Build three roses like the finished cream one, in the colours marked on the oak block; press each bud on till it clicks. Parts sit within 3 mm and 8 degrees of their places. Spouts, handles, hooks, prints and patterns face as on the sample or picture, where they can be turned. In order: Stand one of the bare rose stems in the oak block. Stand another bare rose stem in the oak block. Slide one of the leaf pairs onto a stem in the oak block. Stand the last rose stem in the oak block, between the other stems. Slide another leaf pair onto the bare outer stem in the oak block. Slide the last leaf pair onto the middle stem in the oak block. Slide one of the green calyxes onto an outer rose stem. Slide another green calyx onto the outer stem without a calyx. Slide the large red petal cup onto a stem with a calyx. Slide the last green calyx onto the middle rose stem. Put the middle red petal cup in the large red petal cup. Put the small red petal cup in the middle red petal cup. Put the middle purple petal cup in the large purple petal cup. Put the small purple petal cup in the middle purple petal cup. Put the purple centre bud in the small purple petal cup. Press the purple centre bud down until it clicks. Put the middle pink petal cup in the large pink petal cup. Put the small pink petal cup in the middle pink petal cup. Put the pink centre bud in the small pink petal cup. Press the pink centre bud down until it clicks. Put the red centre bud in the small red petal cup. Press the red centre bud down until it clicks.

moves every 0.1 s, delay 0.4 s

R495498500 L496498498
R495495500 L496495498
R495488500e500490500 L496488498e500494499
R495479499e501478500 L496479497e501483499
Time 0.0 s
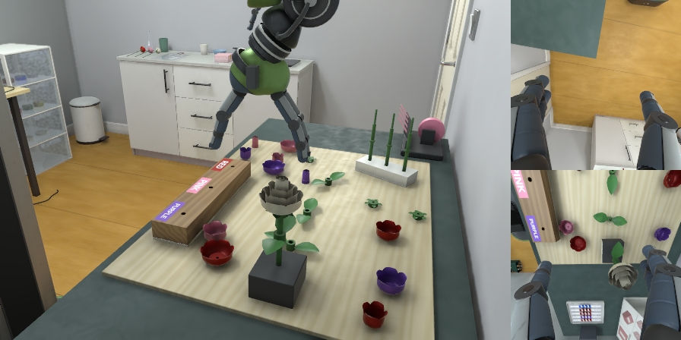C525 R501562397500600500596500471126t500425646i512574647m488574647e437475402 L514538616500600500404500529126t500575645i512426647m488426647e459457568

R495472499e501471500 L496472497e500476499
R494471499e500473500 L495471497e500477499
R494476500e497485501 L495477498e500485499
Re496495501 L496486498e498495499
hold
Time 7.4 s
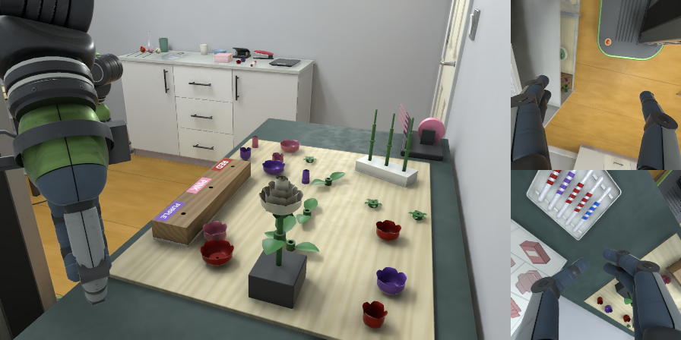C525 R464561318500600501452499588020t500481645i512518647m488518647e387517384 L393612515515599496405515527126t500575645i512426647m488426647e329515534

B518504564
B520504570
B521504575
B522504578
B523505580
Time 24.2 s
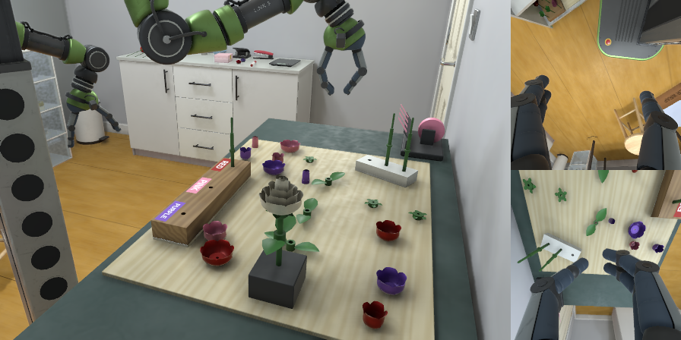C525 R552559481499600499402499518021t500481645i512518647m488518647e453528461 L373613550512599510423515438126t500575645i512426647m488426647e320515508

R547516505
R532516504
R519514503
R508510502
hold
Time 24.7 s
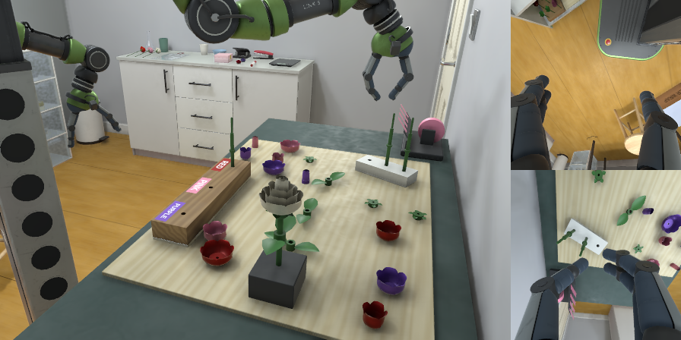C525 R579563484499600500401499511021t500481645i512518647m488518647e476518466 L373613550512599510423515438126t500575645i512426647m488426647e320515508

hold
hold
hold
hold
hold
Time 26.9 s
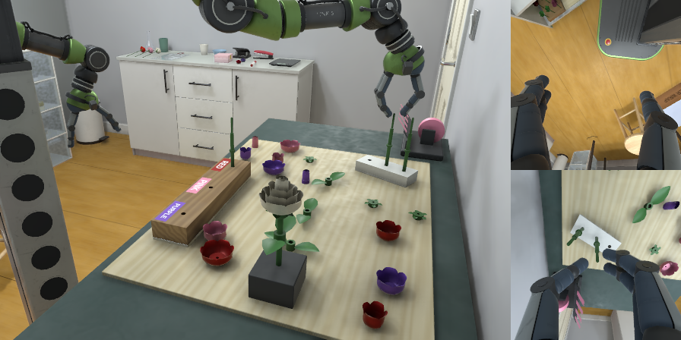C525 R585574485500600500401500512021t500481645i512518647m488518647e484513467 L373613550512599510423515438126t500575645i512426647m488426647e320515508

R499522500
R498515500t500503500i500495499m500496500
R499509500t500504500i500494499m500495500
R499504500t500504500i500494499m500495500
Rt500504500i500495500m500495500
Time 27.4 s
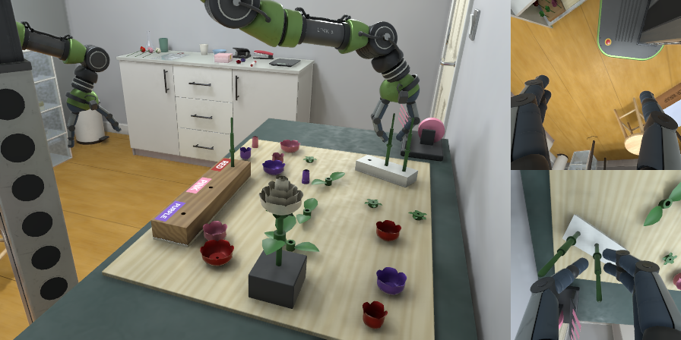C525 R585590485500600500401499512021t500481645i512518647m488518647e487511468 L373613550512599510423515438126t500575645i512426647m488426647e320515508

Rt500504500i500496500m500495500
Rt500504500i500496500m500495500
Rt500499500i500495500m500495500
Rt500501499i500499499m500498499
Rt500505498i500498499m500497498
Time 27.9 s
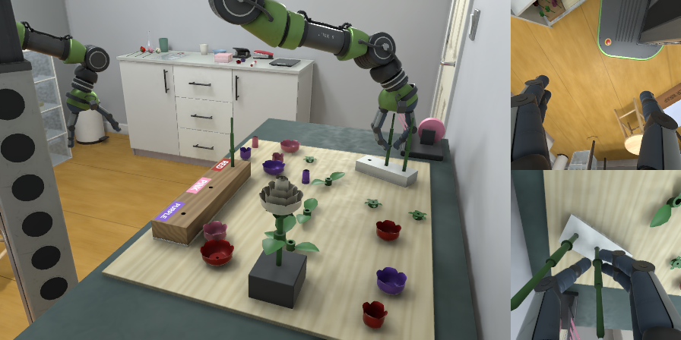C525 R585595485500600500401500512010t500485645i512512646m488513647e489509468 L373613550512599510423515438126t500575645i512426647m488426647e320515508

R499495500t500509497i500498498m500497498
R499488500i500497498m500496498
R498477499t500506498i500496498m500495498
R497466499
R492457492500501500500
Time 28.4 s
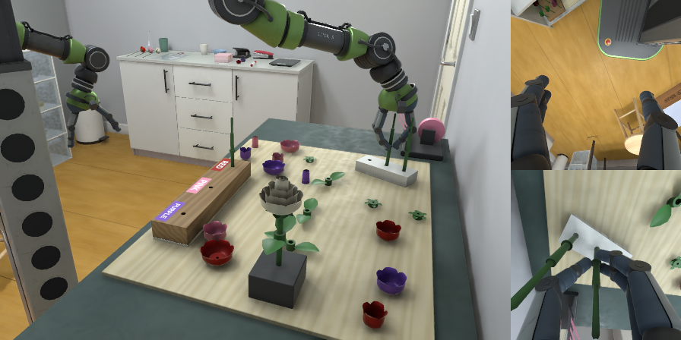C525 R585595485500600500401500512007t500486645i512509646m488510647e489509468 L373613550512599510423515438126t500575645i512426647m488426647e320515508

R483451483500502500500
R472451471500504500500
R463454463500505500500
R457460458500506500500
R454464456500507500500
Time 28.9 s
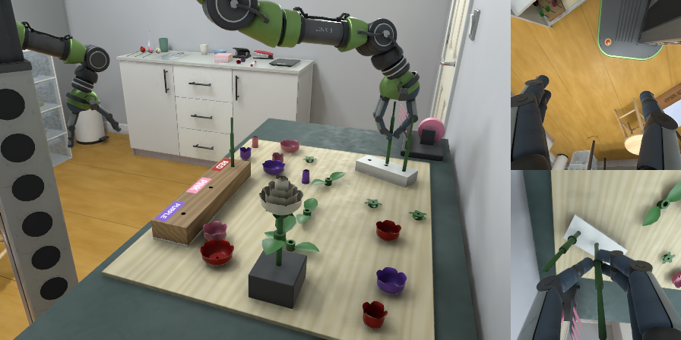C525 R585585484500600500401500512005t500488645i512510646m488511647e485512467 L373613550511599510423515438126t500575645i512426647m488426647e320515508

R452468456499507501500
R450471456499508501500
R448474456499508501500
R446476457500509501500
R445478458500510501500
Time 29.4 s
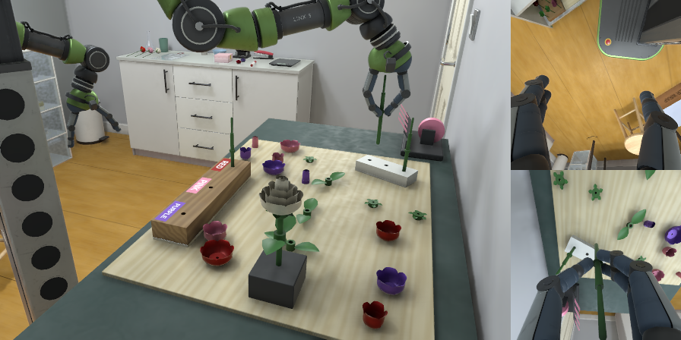C525 R571567470501600501402501519005t500488645i512510646m488511647e469522460 L373613550512599510423515438126t500575645i512426647m488426647e320515508

R443480459500510501500
R441482460500510501500
R440484462499511501500
R438487464499511500500
R437489466499512500500
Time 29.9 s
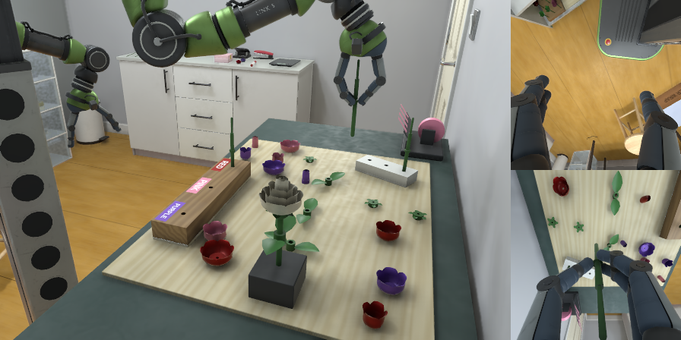C525 R550557453501600500405501530005t500488645i512510646m488511647e451528455 L373613550511599510423515438126t500575645i512426647m488426647e320515508

R435492469500513501500
R435494471500514501500
R434498473500515501500
R433501475500516501500
R433506477499517501500
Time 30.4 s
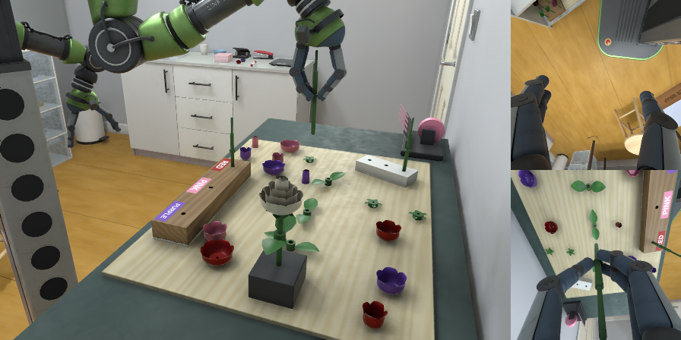C525 R526550438501600500410501544005t500488645i512510646m488510647e432531454 L373613550512599510423515438126t500575645i512426647m488426647e320515508

R433510479499518501500
R434517481499519500500
R436524483500520500500
R441534486500520501500
R448543488500520501500
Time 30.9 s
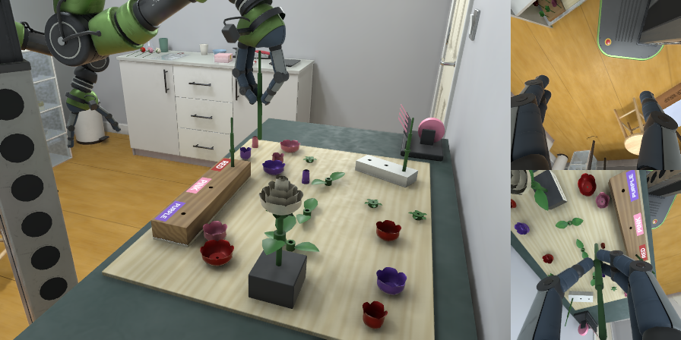C525 R499550427500600501422500562005t500488645i512510646m488510647e409528461 L373613550512599510423515438126t500575645i512426647m488426647e320515508

R459549491499517501500
R472551494499512500500
R483546496499508500500
R491537498
R496526499
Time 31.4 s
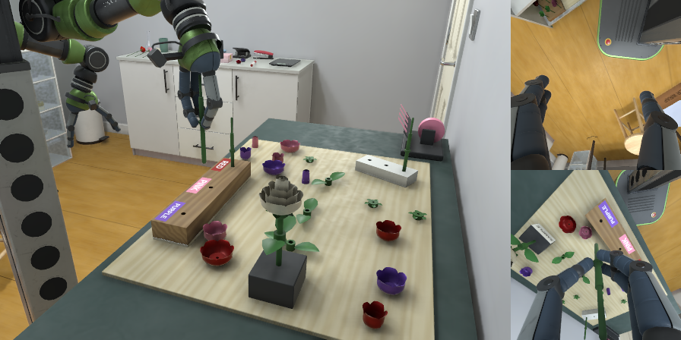C525 R473560420500600501442500581005t500488645i512510646m488510647e392518479 L373613550512599510423515438126t500575645i512426647m488426647e320515508

hold
hold
hold
hold
hold
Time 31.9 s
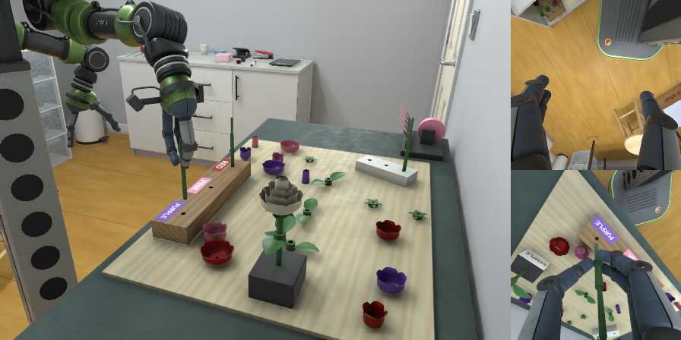C525 R466578418500600500452500588005t500488645i512510646m488510647e390515487 L373613550512599510423515438126t500575645i512426647m488426647e320515508

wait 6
R501501499
hold
hold
hold
R499503500
R498506500
R496509499
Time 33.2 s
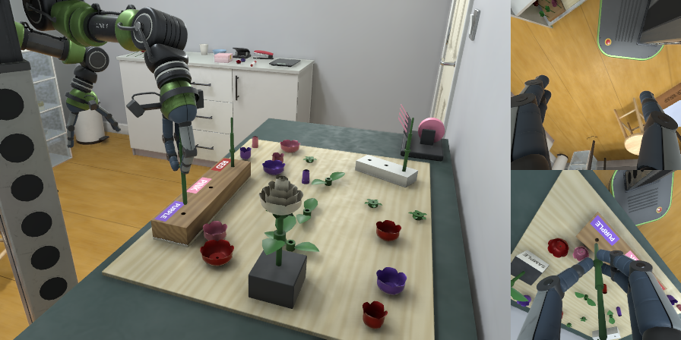C525 R466579418500600500452500588005t500488645i512510646m488510647e390515486 L373613550512599510423515438126t500575645i512426647m488426647e320515508

R496511499
R497511499
R499510500
R500508500
R500507500i500496499m500494497
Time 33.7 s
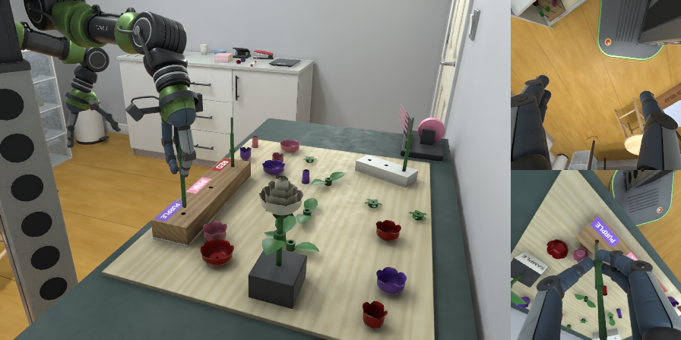C525 R465581418500600500452500588005t500488645i512510646m488510647e390515487 L373613550512599510423515438126t500575645i512426647m488426647e320515508

hold
hold
hold
hold
R501504499
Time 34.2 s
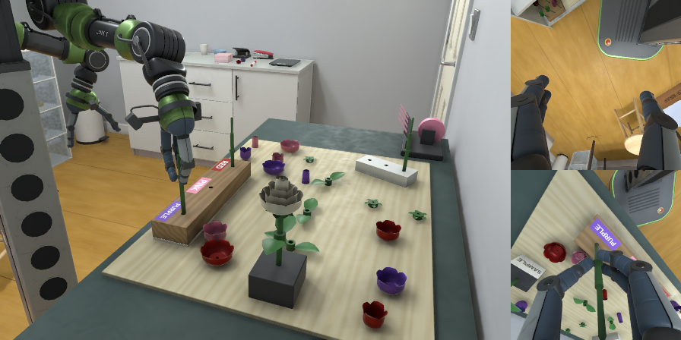C525 R464585418500600500452500588005t500488645i512510646m488510646e391515488 L373613550512599510423515438126t500575645i512426647m488426647e320515508

R501509498
R501516498
R501521498
R501521499
R500517499t500504499i500497499m500495499
R500510500t500503499m500496499
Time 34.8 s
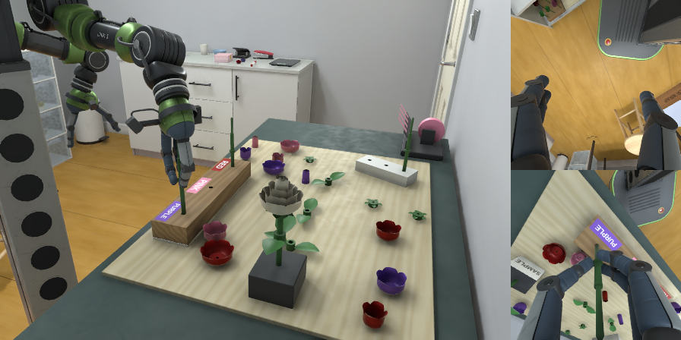C525 R464587418500600500452500588005t500488645i512509646m488510646e391515488 L373613550512599510423515438126t500575645i512426647m488426647e320515508

R500505500
Ri500498499
hold
hold
Rt500503499m500497499
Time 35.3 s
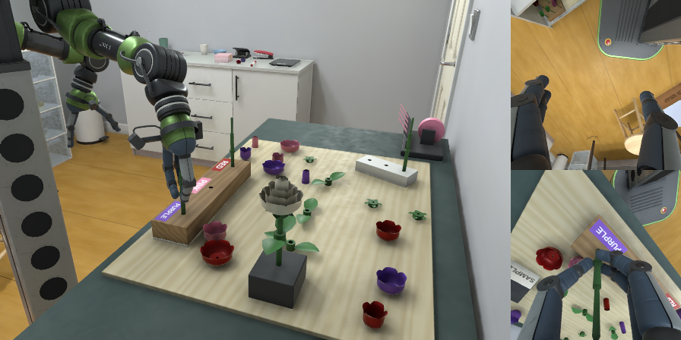C525 R465594417500600500452500588005t500487645i512509646m488510646e393516487 L373613550512599510423515438126t500575645i512426647m488426647e320515508

Rt500501500i500499500m500499500
Rt500499500i500501500m500501500
Rt500498500i500502500m500502500
Rt500497500i500504500m500503500
Rt500496500i500505500m500504500
Rt500495500i500508500m500507500
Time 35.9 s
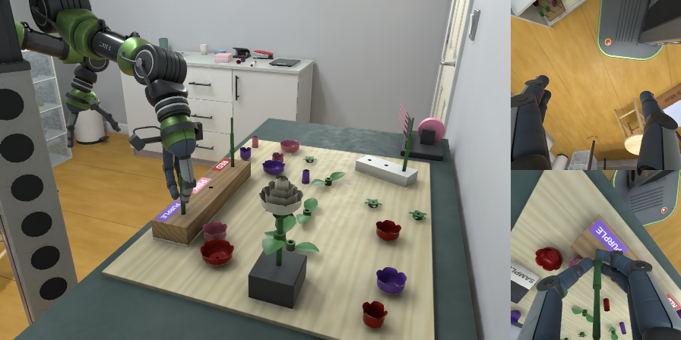C525 R465594417500600500452500588006t500487645i512510646m488511647e393516487 L373613550512599510423515438126t500575645i512426647m488426647e320515508

Ri500508500m500507500
Rm500506499
Ri500502500m500502500
Rt500496500i500502500m500503500
R500499501m500502500
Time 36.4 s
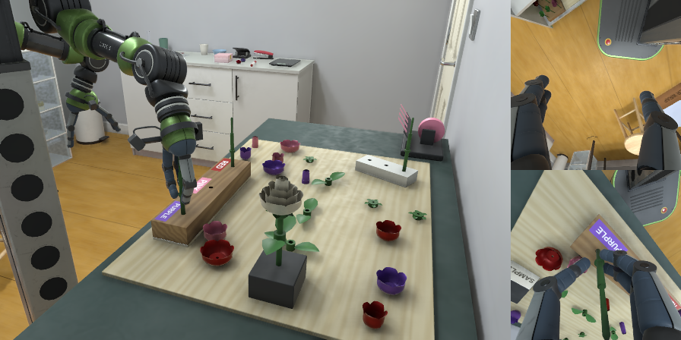C525 R465594417500600500452500588016t500482646i512515646m488516647e393516487 L373613550512599510423515438126t500575645i512426647m488426647e320515508

R499498501
R499490501t500499500
R500481501
R500467500500499500500
R501455500500497500500
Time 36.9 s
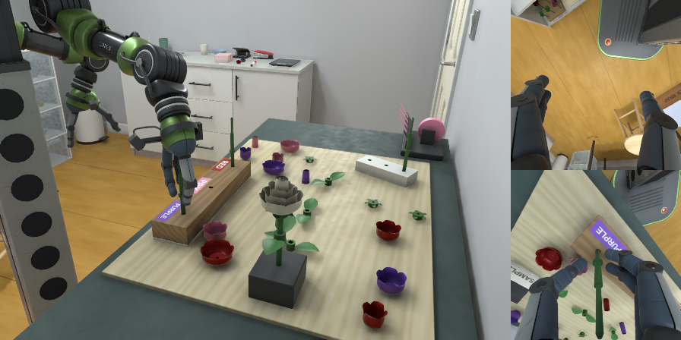C525 R465594417500600500452500588027t500478646i512521646m488522647e393516487 L373613550512599510423515438126t500575645i512426647m488426647e320515508

R503443499500494500500
R508438499500492500500t500501500
R526451502500488500500m500499500
R545473505501484500500
R560499508501483501500
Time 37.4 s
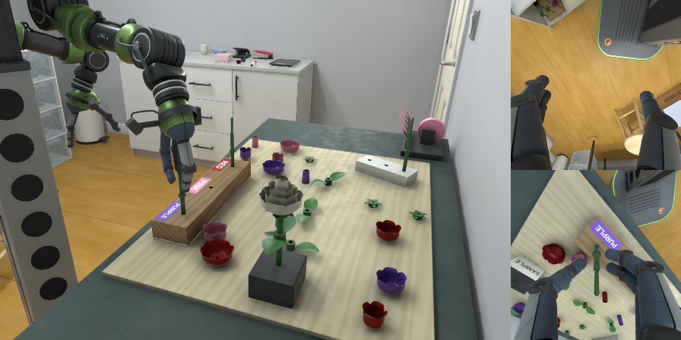C525 R464585418500600500451501587028t500477646i512522646m488522646e391515488 L373613550512599510423515438126t500575645i512426647m488426647e320515508

R566517510501485501500
R567528514500488500500
R564534518500490499500
R559537526500493499500
R554539533
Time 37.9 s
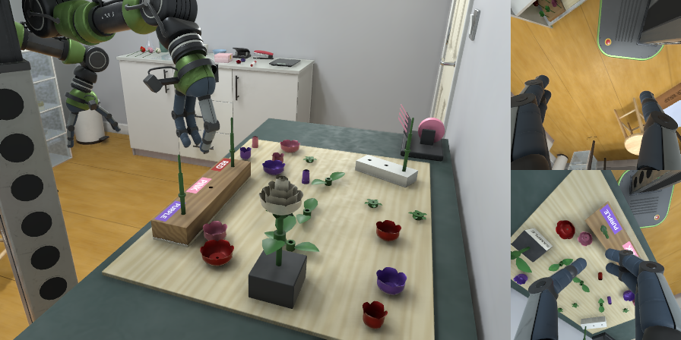C525 R476569419500600500437500578027t500478646i512522646m488521646e393519479 L373613550512599510423515438126t500575645i512426647m488426647e320515508

R549537542500500500500
R545533548500504499500
R544527553500507499500
R544523555501509499500
R546520556501510500500
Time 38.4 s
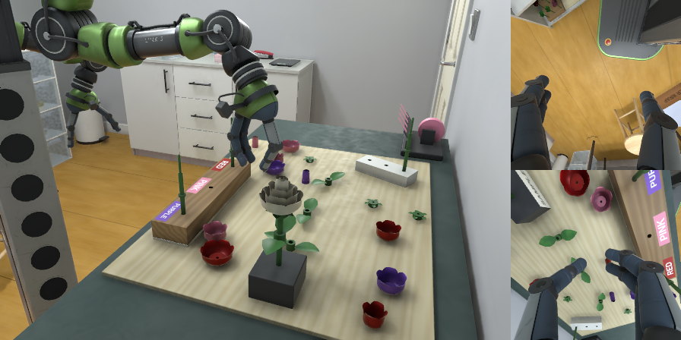C525 R502582426500600500427500569027t500478646i512522646m488521646e406527461 L373612550512599510423515438126t500575645i512426647m488426647e320515508

R548517555501510500500
R550515554500510500500
R550514551500509499500
R546513546500507499500
R540513539501505500500
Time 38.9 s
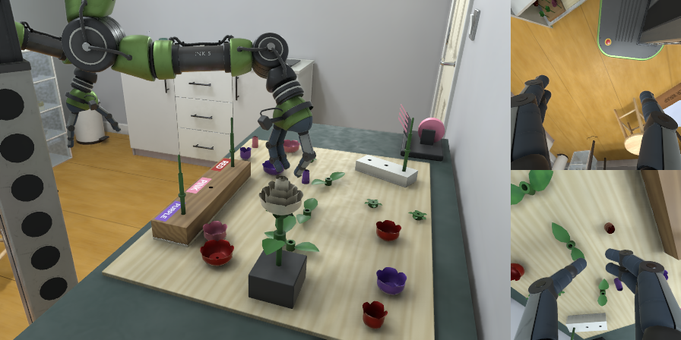C525 R520594447500600500434500575027t500478646i512522646m488521646e423530454 L373613550512599510423515438126t500575645i512426647m488426647e320515508

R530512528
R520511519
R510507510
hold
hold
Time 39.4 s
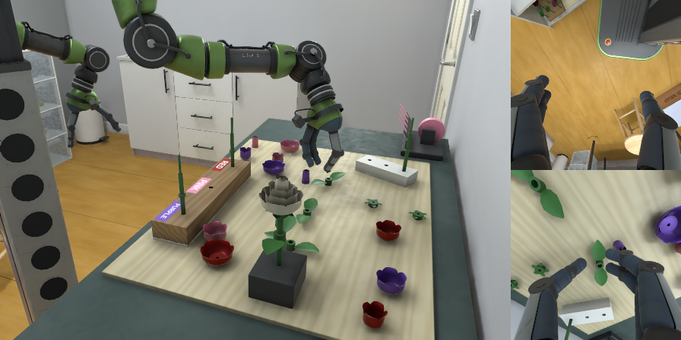C525 R540600467500600499443501582027t500478646i512522646m488521646e448529459 L373613550512599510423515438126t500575645i512426647m488426647e320515508

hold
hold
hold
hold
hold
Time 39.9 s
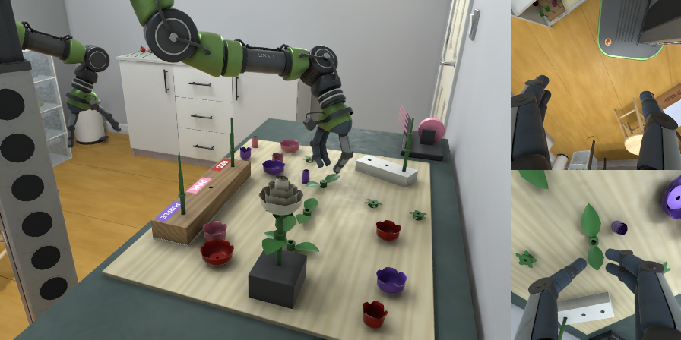C525 R546603472500600500444500583027t500478646i512522646m488521646e456527462 L373613550512599510423515438126t500575645i512426647m488426647e320515508

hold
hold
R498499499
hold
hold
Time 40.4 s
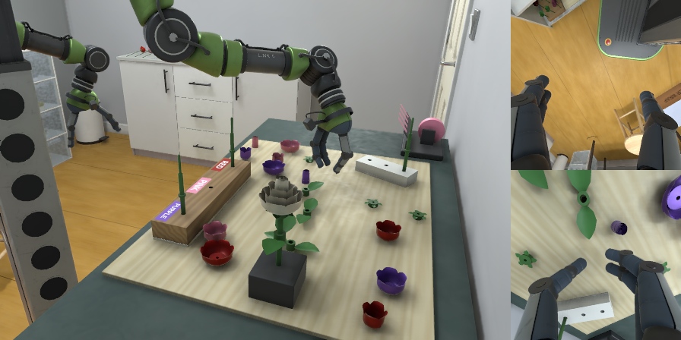C525 R546603472500600500444500583027t500478646i512522646m488521646e456527462 L373613550512599510423515438126t500575645i512426647m488426647e320515508

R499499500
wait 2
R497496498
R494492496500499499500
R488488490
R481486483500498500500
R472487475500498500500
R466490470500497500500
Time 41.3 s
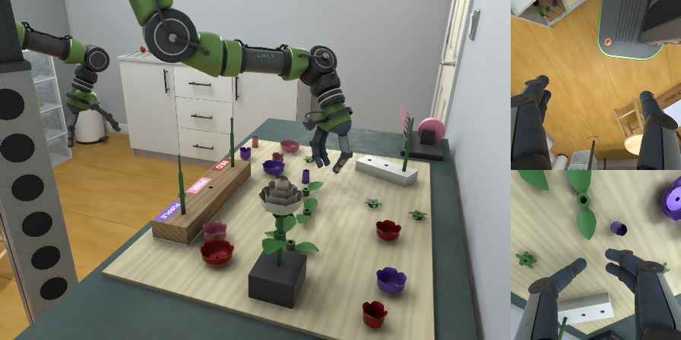C525 R545603472500600500444500583027t500478646i512522646m488521646e455527462 L373613550512599510423515438126t500575645i512426647m488426647e320515508

R466499471
R471508475500498500500
R481514484
R489515491500499500500
hold
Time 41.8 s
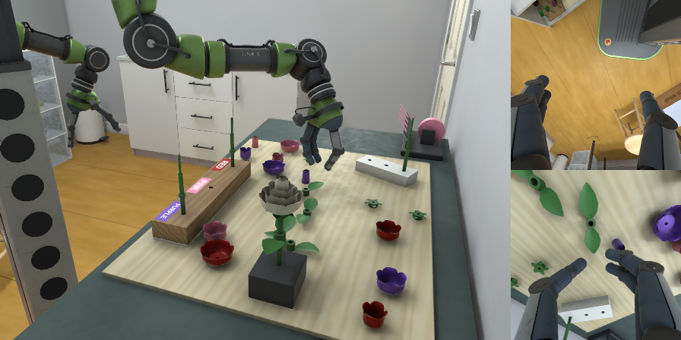C525 R537599465500600500441500581027t500478646i512522646m488521646e444529458 L373613550512599510423515438126t500575645i512426647m488426647e320515508

hold
R500502500
hold
hold
hold
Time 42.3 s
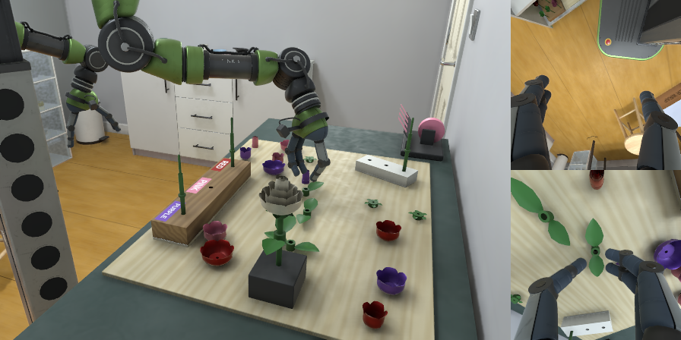C525 R529603458500600500440500580027t500478646i512522646m488521646e436530455 L373613550512599510423515438126t500575645i512426647m488426647e320515508

R499499500
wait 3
R500503500
R500506500
R500512500499502500500
R500517500499503500500
R499521500500503500500
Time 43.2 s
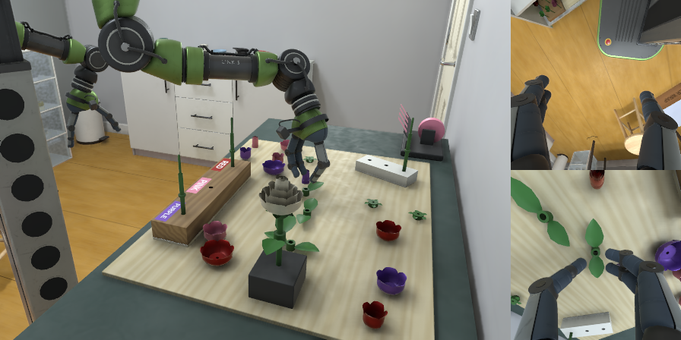C525 R530603458500600500440500580027t500478646i512522646m488521646e436530455 L373613550512599510423515438126t500575645i512426647m488426647e320515508

R499521500500502500500
R499518500
R500513500
hold
R499503500
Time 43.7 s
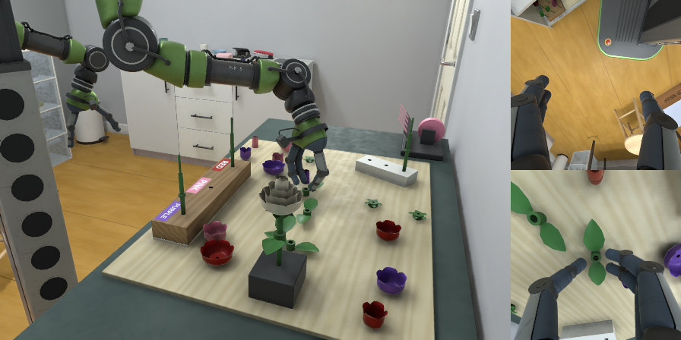C525 R530609458500600500442500581027t500478646i512522646m488521646e438530456 L373613550512599510423515438126t500575645i512426647m488426647e320515508

hold
Rt500499500
hold
hold
R499500500i500500501
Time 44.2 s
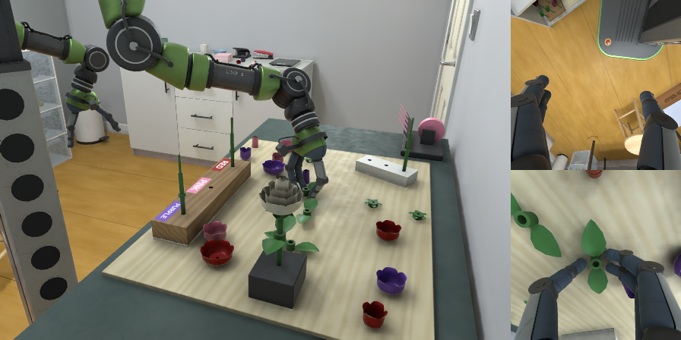C525 R530613458500600500442500582026t500478645i512522646m488521646e440530456 L373613550512599510423515438126t500575645i512426647m488426647e320515508

R499498500t500503500i500497500m500497500
R499497500t500504500i500496500m500496500
Rt500504500i500495500m500496500
Rt500504500i500496500m500496500
R499498499t500504500i500495500m500496500
Rt500504500i500495500m500496500
Rt500499500i500495500m500496500
Rt500503499i500499499m500499499
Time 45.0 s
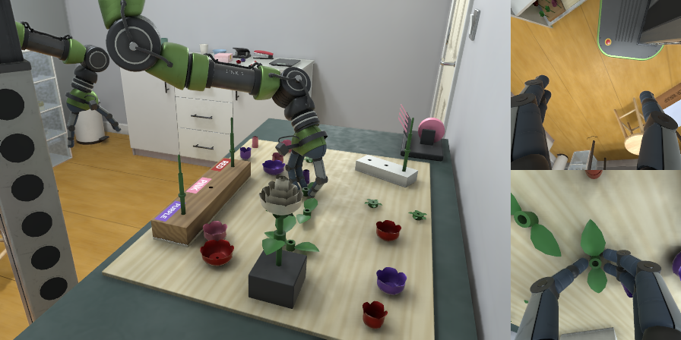C525 R530613458500600500442500582020t500481645i512518646m488518646e439530456 L373613550512599510423515438126t500575645i512426647m488426647e320515508

hold
R500496500t500505498i500499499m500499499
R500490500t500504499m500498500
R497480501500498500500
R493469503500495500500
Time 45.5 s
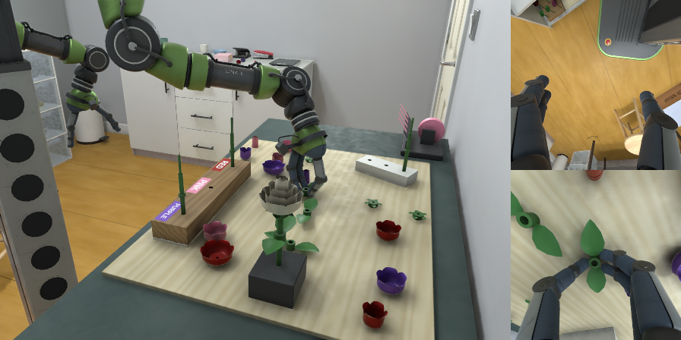C525 R530613458500600500442500582015t500482646i512514647m488514647e439530456 L373613550512599510423515438126t500575645i512426647m488426647e320515508

R485457505500491500500
R475448509500488500500
R466444512500486500500
R458444515500485500500
R452446517500484500500
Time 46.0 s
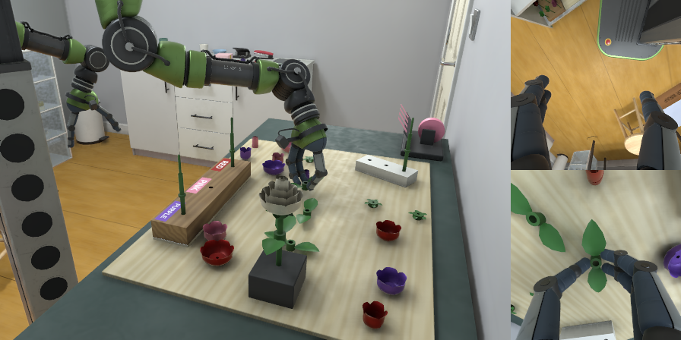C525 R529607458500600500441500581014t500484645i512515647m488515647e437530456 L373613550512599510423515438126t500575645i512426647m488426647e320515508

R448448518500484500500
R446451519500484500500
R444454520501484501500
R442458521501484501500
R440462521501484501500
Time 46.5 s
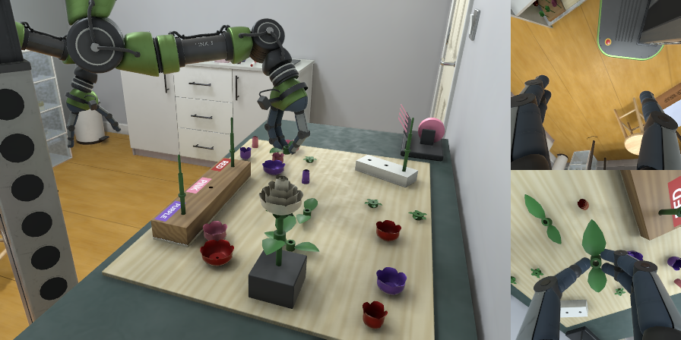C525 R516586464500600499427501568014t500484645i512515647m488515647e420530451 L373613550512599510423515438126t500575645i512426647m488426647e320515508

R442468521500486501500
R447476519500487501500
R458488515500490501500
R470499510500492501500
R483505506
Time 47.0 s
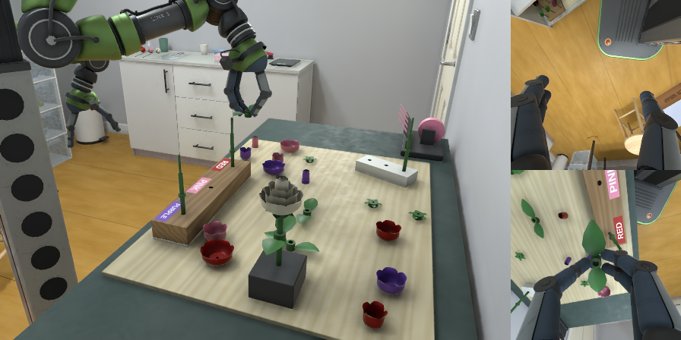C525 R493567472501600500413501550014t500484645i512515647m488515647e404525439 L373613550512599510423515438126t500575645i512426647m488426647e320515508

R492505503
R497503502501499501500
hold
hold
hold
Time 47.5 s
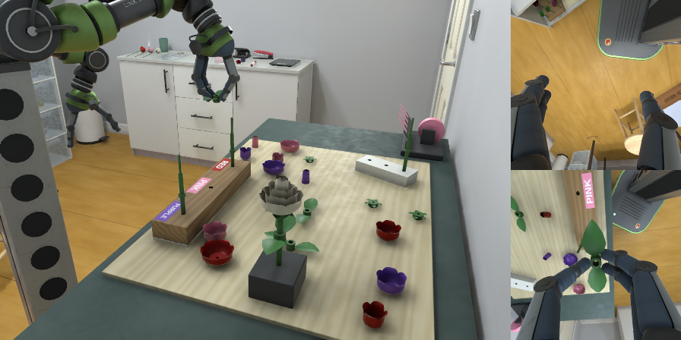C525 R477562478501600499407501537014t500484645i512515647m488515647e401520424 L373613549512599510423515438126t500575645i512426647m488426647e320515508

hold
hold
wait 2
Rm500497499
hold
R501501501
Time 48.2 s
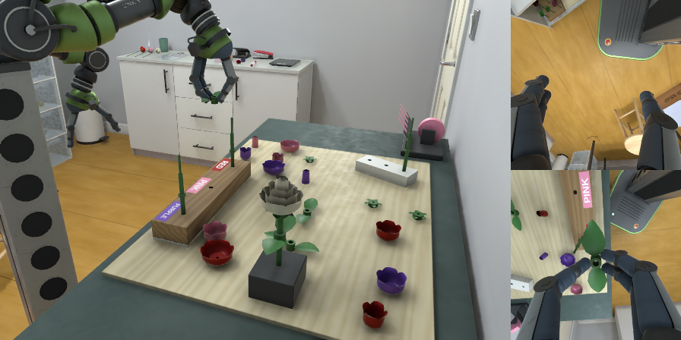C525 R476563478500600500407500536014t500484645i512515647m488515647e401520423 L373613550512599510423515438126t500575645i512426647m488426647e320515508

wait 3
R504502499
R508505497
R516508494
R522509491500500499500
R524510490
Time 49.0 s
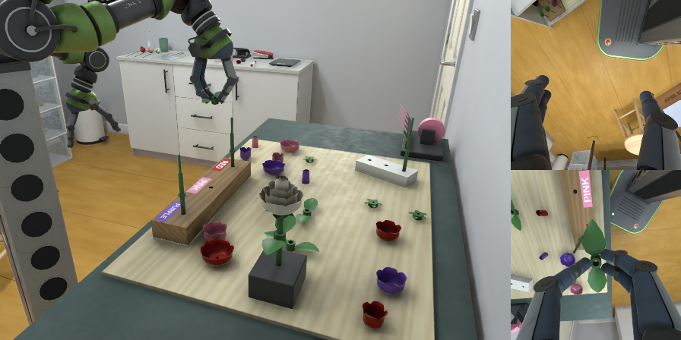C525 R476563478500600500407500536014t500484645i512515647m488515647e401520424 L373613550512599510423515438126t500575645i512426647m488426647e320515508

R522511491500499499500
R515510494
R508510496
R503509499
R500510500500499500500
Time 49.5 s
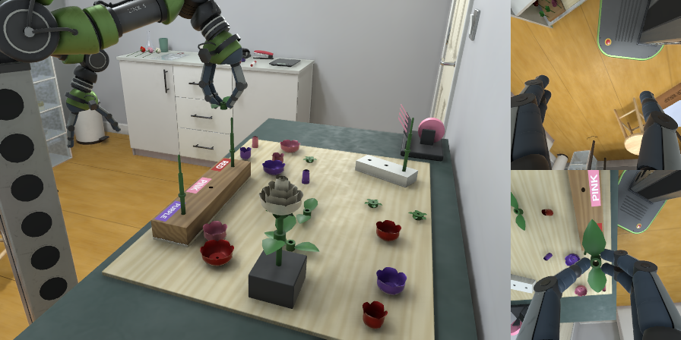C525 R482566476500600500407500536014t500484645i512515647m488515647e399521429 L373613550512599510423515438126t500575645i512426647m488426647e320515508

R499514500
R500518500500499500500
R500521500500499500500
R500521500
R500518500
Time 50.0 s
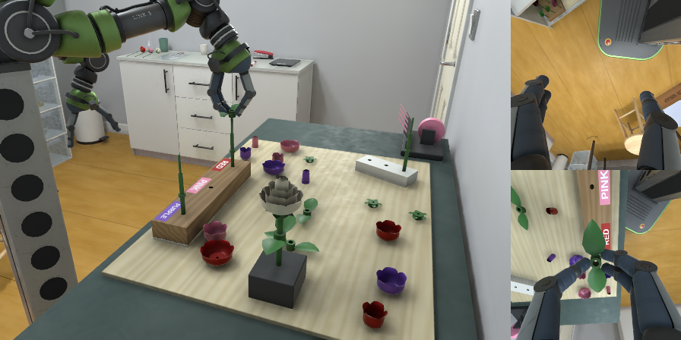C525 R486570474500600500406500535014t500484645i512515647m488515647e399522433 L373613550512599510423515438126t500575645i512426647m488426647e320515508

R500514500
R500514500
R500515500
R500521500
R500525500
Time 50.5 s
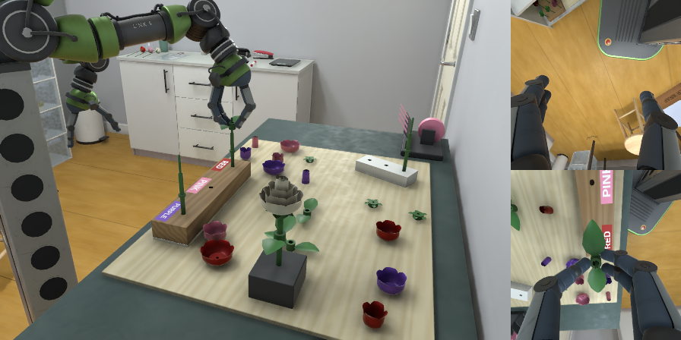C525 R486578474500600500406500534014t500484645i512515647m488515647e398522432 L373613550512599510423515438126t500575645i512426647m488426647e320515508

R500524500
R500519500
R500511500
hold
R500502500
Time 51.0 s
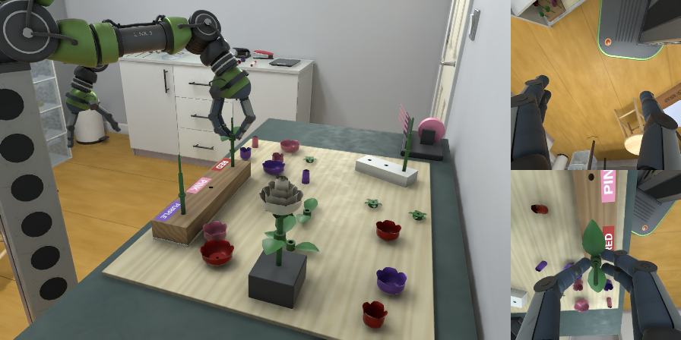C525 R486585474500600500406500534014t500484645i512515647m488515647e398522433 L373613550512599510423515438126t500575645i512426647m488426647e320515508

hold
hold
hold
Rt500501500i500499500m500498500
Rt500501500i500499500m500499500
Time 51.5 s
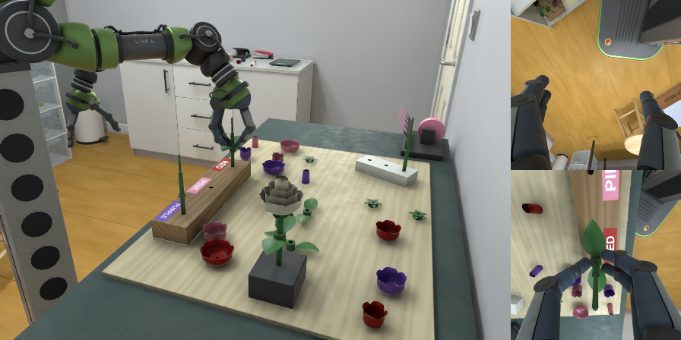C525 R486590474500600500406500534014t500484645i512515647m488515647e399522433 L373613550512599510423515438126t500575645i512426647m488426647e320515508

Rt500499500i500502500m500502500
Rt500497500i500503500m500503500
Rt500496500i500504500m500504500
Rt500496500i500504500m500504500
hold
Rt500498500m500502500
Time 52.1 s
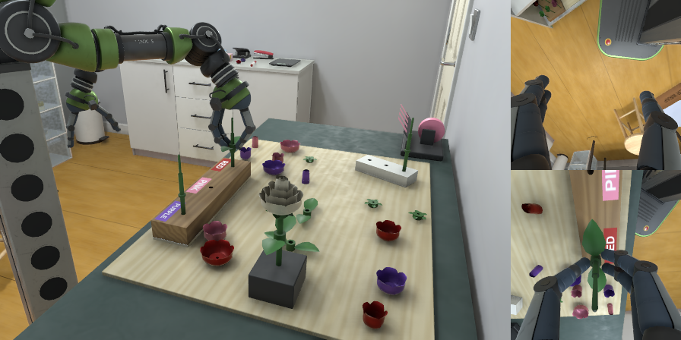C525 R486590474500600500406500534016t500483646i512516647m488516647e399522433 L373613550512599510423515438126t500575645i512426647m488426647e320515508

hold
hold
Rt500496500i500504500m500504500
R499499501
R498495501
R498487501
